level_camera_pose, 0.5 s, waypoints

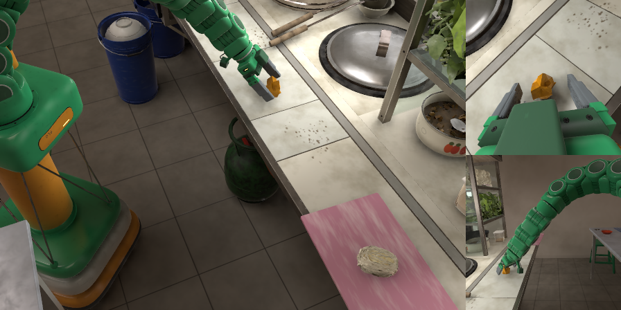R 112 887 1028, 63 76 -17, -25 -1 -97, 94. Camera 1713, 0 76 65, 100 0 0
R528722507563576483475499403094

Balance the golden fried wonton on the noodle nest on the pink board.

R528722507562576482473499404051
